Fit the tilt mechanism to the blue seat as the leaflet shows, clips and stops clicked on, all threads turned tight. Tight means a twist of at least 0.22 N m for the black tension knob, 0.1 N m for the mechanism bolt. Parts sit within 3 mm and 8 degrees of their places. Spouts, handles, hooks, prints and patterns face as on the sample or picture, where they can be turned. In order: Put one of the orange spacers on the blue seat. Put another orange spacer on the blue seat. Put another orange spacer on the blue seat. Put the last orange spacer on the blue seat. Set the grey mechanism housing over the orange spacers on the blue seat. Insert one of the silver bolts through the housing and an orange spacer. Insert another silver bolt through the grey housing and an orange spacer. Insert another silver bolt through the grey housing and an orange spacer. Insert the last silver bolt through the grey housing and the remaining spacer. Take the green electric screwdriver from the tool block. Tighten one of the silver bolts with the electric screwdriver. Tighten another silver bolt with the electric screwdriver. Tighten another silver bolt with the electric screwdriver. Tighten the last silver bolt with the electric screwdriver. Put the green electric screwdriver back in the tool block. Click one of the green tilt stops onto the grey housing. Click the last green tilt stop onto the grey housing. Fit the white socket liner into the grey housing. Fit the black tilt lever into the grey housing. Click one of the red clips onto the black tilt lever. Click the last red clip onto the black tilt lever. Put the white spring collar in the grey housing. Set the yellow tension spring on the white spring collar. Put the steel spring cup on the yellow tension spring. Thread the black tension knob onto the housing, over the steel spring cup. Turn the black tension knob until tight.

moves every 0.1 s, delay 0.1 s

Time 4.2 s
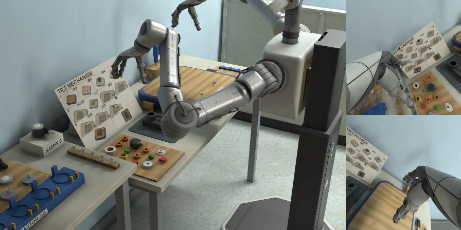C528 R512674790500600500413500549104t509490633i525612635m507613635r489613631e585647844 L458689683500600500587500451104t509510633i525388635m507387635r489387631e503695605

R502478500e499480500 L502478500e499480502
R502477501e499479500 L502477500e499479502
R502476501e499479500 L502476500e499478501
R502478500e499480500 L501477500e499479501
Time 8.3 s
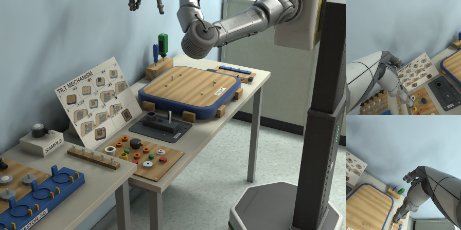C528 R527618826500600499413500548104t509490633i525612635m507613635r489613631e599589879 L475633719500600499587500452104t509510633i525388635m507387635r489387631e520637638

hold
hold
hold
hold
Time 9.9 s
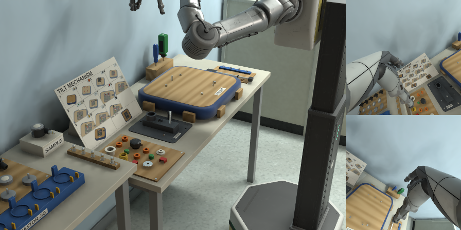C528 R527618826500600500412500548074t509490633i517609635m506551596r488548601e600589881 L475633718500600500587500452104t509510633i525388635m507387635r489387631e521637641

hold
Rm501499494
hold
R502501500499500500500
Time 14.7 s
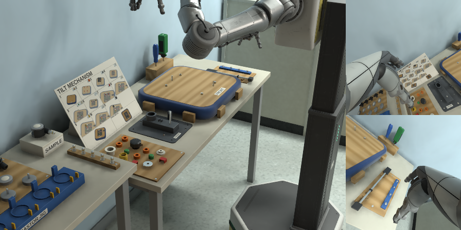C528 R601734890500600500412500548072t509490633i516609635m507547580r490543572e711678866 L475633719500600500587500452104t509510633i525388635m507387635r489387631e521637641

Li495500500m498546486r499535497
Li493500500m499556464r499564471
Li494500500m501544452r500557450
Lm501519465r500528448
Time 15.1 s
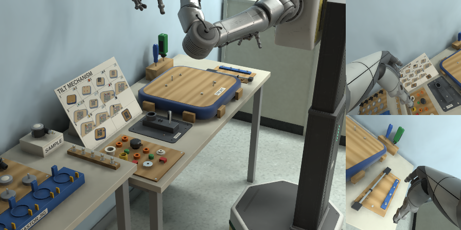C528 R601734890500600500412500548072t509490633i516609635m507547580r490543572e711678866 L475633719500600500587500452076t509510633i518388635m505448600r488452602e521637641

Lm501505485
Lm501502493r501499490
Lm501500495r501499497
hold
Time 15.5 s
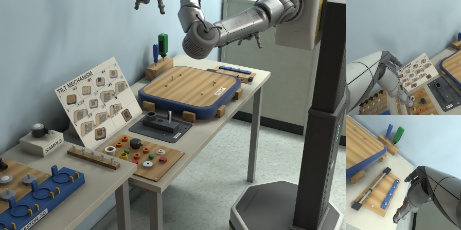C528 R601734890500600500412500548072t509490633i516609635m507547580r490543572e711678866 L475633719500600500587500452073t509510633i517388634m507453583r489457573e521637641

Lr500500499
L500501500
L493507501501502500500
L480519502503506499500e498523507
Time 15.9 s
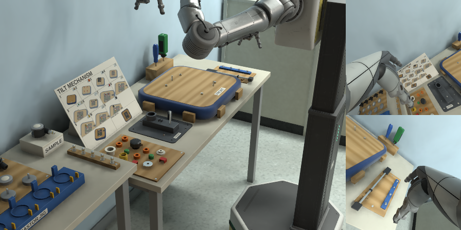C528 R601734890500600500412500548072t509490633i516609635m507547580r490543572e711678866 L474634719500600500587500451074t509510633i517388634m507453580r489456572e521637641

L465537502504509498500e498540513
L454557500505511499500e501553517
L448578496505511501500e508563519
L449599490503511502500e516570521
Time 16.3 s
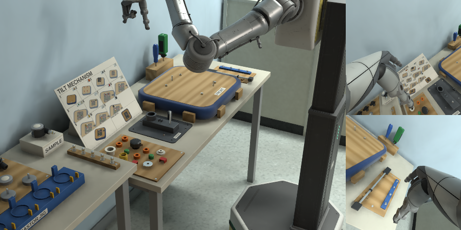C528 R601734890500600500412500548072t509490633i516609635m507547580r490543572e711678866 L458652720503600506580501440074t509510633i517388634m507453580r489456572e521652646

L458616485501510503500e523571523
L473625481498508503500e529568523
L488623480496506503500e533560522
L500608481494505503500e531548519
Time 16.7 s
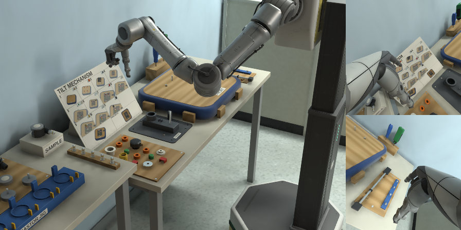C528 R601734890500600500412500548072t509490633i516609635m507547580r490543572e711679866 L442702713502600507570503429074t509510633i517388634m507453580r489456572e529681655

L507584485494505503500e526534515
L508551491496503502500e516521510
L505521496
hold
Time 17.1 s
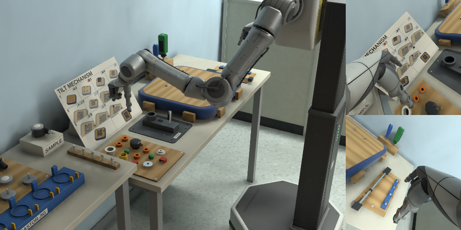C528 R601734890500600500412500548072t509490633i516609635m507547580r490543572e711678866 L444732708501600501566500425074t509510633i517388634m507453580r489456572e540696661

hold
hold
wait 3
L501498499
hold
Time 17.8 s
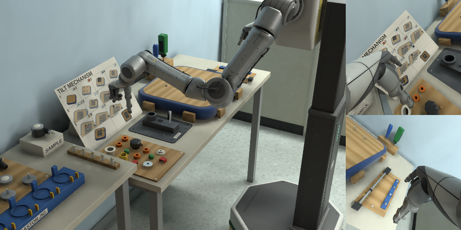C528 R601734890500600500412500548072t509490633i516609635m507547580r490543572e711679866 L444732708500600500566500425074t509510633i517388634m507453580r489456572e540696661

hold
L501499500
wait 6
Rt501505501i500498501 L501504499t501495501i500508501
Rt501509501i500495500 L501510500500501500500t501492501i499511501
Rt502510500i500492500 L502519500500502500500t502490501i500512501
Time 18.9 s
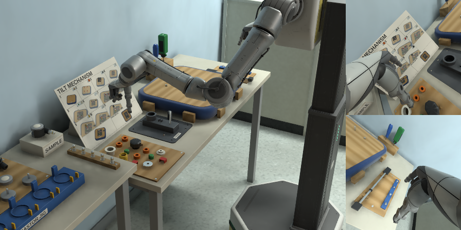C528 R601734890500600500412500548070t509491633i516609635m507547580r490543572e711679866 L444733708500600500566500425071t509509633i517391635m507453580r489456572e541697661

Rt502510500i500491500 L501527500500503500500t502490500i500510500
Rt502510499i500490499 L501537500500504500500t501491500i500510500
Rt502510495i500490495 L501541500500504500500t502491500i500510500
Rt503510492i500490492 L502537500500504501500t502491500i500511500
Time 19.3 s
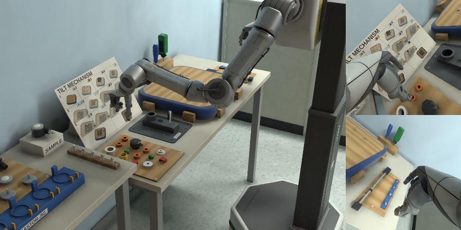C528 R601734890500600500412500548051t511505634i516597636m507547580r490543572e711679866 L444744708501600500563500422050t511495634i516406635m507453580r489456572e541698663

Rt503509490i500491490 L502529500500503501500t502491500i500511500
Rt502509493i500491493 L502520499t502491500i500511500
Rt502510496i501491496 L501513499t502491500i500505500
Ri501490499 L501510500t501492500i500505500
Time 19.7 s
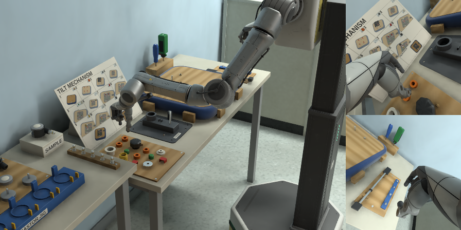C528 R601734890500600500412500548030t514519623i516582624m507547580r490543572e711679866 L444758708500600500560500420032t513484634i516420635m507453580r489456572e542700667

Ri501490500 L501509500t501492500
Rt500503500i500495500 Lt500497499i501508499r500500499
Rt501503500i501495500 Lt501481495i503523494m500500497r500500497
Rt501506500 Lt500499500i499499500m499500500r500501500
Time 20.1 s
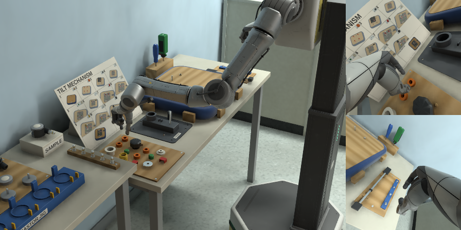C528 R601734890500600500412500548017t516526622i518571624m507547580r490543572e711679866 L445762708500600500560500420019t514475634i517426635m507453580r489456571e542701668

Rt500504500 Lt500494499i500502499m499500500r500500501
Rt501504500i500499500 Lt498507502i498488503m500500502
Rt500501500i500498499r500500499
R501499499t500507498i501491496m500500498r500500497
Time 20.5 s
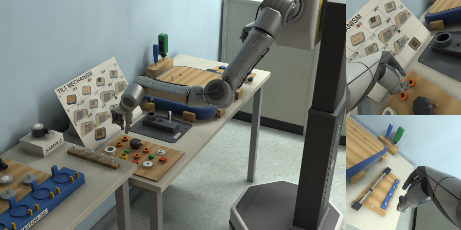C528 R601734890500600500412500548010t516531622i518568624m507547580r490543572e711679866 L445762708500600500560500420010t516468633i517432634m507453580r489457571e542701668

R502499499t500502500i499500500m499500500r499500500
Rt500504499i500497499m500500499r499500500
Rt500499501i499504502m500500501r500500501
hold
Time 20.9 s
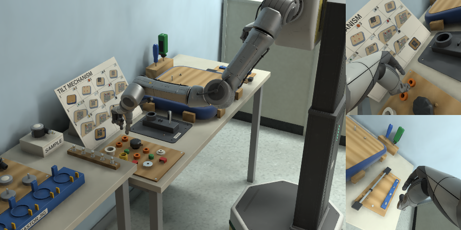C528 R601734890500600500412500548005t517535621i519565622m507547579r489543571e711678866 L445762708500600500560500420017t515473634i516426636m507453580r489456571e542701668

hold
Rt500499501
Ri500501500
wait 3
L500505500
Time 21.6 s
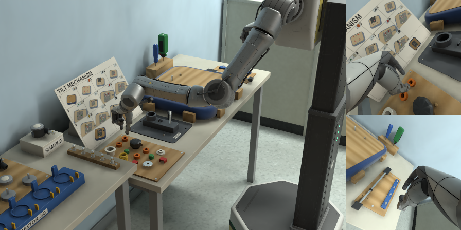C528 R601734890500600500412500548007t517534623i518568624m507547580r489543571e711678866 L445762708500600500560500420018t515473634i516426636m507453580r489456571e542701668

L500512500
L500519500
L500522500
L500518499
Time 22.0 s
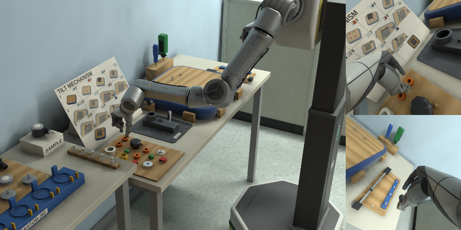C528 R601734890500600500412500548007t517534623i518568624m507547580r489543571e711678866 L444768708500600500560500420018t515473634i516426636m507453580r489456571e541701671

L501511499
L501505499
hold
hold
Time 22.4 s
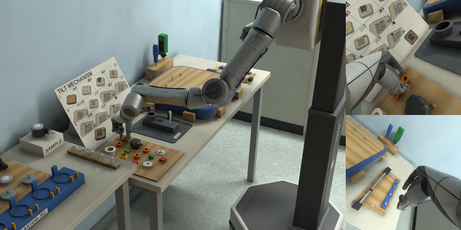C528 R601734890500600500412500548007t517534623i518568624m507547580r489543571e711678866 L444772708500600500560500420018t515473634i516426636m507453580r489456571e540702672

hold
Lt500498500i500503500
Lt501495500i500506500
Li500506500
Lt501496500i501508499
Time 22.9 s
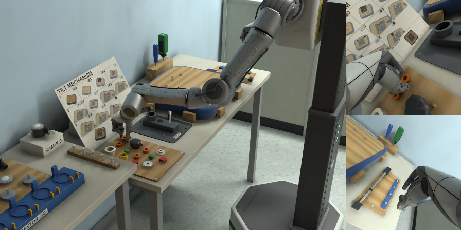C528 R601734890500600500412500548007t517534623i518568624m507547580r489543571e711678866 L444772708500600500560500420013t515470634i516428636m507453580r489456571e540702672

Lt500499500i501505499
Lt500494499i501509498m500500499r500500499
Lt501488497i502513496m500500496r500500497
Lt501485496i502516495r500500497
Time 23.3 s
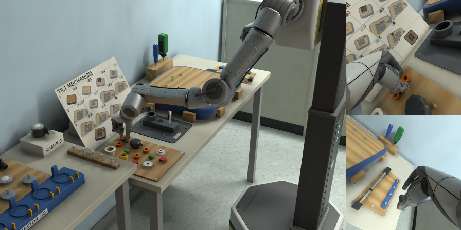C528 R601734890500600500412500548007t517534623i518568624m507547580r489543571e711678866 L444772708500600500560500420012t515469634i516431636m507453580r489456571e540702672

L501500500t501486496m500500497r500500497
L501497500t501485496m500500497r500500497
L501493499t501485496m500500497r500500497
L501489499t501485496m500500497r500499497
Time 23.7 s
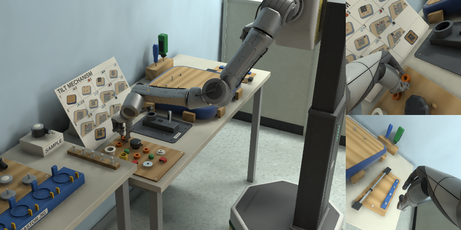C528 R601734890500600500412500548007t517534623i518568624m507547580r489543571e711678866 L444772708500600500560500420011t515469634i516432635m507453575r489456566e540702672

L501486501t501485496m500500497r500499497
L503478506500501500500t501485496m500500497r500499497
L507472512t501485496m500500497r500499497
L513473525500501500500t501485496m500500497
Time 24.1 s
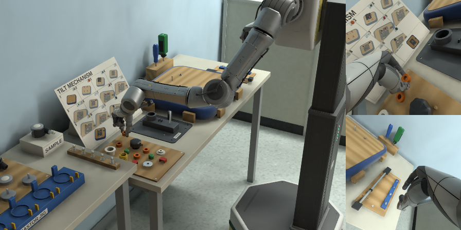C528 R601734890500600500412500548007t517534623i518568624m507547580r489543571e711678866 L445763711500600500559500419011t515469634i516432635m507452571r489455562e542702669

L518477538500502500500t501485496m500499497r500499498e509510509
L522485546t501485496r500499499
L523491549500503499500t501485496
L523494549500503500500t501485496
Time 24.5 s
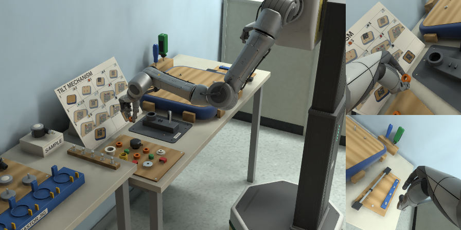C528 R601734890500600500412500548007t517534623i518568624m507547580r489543571e711678866 L452756726500600500557500418011t515469634i516432635m507452568r489454560e545705672

L523494549501503500500t501485496
L524494549501503500500t501485496
L523494549500504500500t501485496
L523494548500504500500t501484496
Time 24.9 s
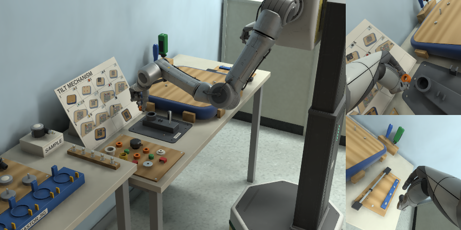C528 R601734890500600500412500548007t517534623i518568624m507547580r489543571e711678866 L462754748500600500553500415011t515469634i516432635m507451568r489454560e548710680

L523494548501503500500t501484496e505507530
L523494549501503500500t501485496e505507532
L523495549500503499500t501485496
L523495549500503500500t501485496
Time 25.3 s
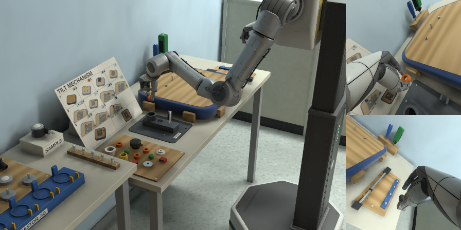C528 R601734890500600500412500548007t517534623i518568624m507547580r489543571e711678866 L471752769500600500549500413011t515469634i516432636m507451568r489454560e550713692

L523494548501503500500t501485496
L524494548501503500500t501485496
L523494548500503500500t501485496e497497528
L523494548500503500500t501485496e491493523
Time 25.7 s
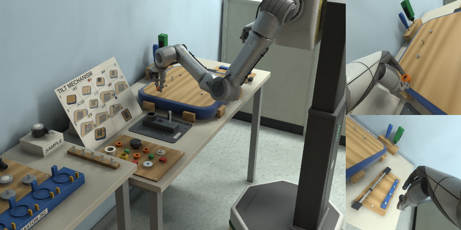C528 R601734890500600500412500548007t517534623i518568624m507547580r489543571e711678866 L481750791500600500546500411011t515469634i516432636m507451568r489454560e551714705

L523494548501503500500t501485496e485490519
L523494548501503500500t501485495e483488519
L523494547501503500500t501485495e484486523
L523494548500503500500t501485496e482483525
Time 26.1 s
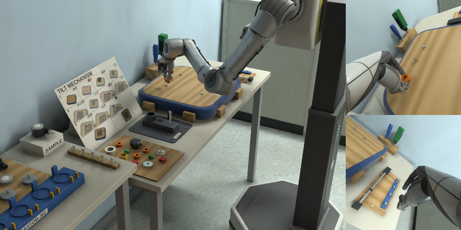C528 R601734890500600500412500548007t517534623i518568624m507547580r489543571e711678866 L490748812500600499542500409011t515469634i516432636m507451568r489454560e546710714

L523494548501503500500t501485496e477479525
L522494547501503500500t501485496e478477527
L522495546t501485496e490481534
L520496541501502500500t501485496
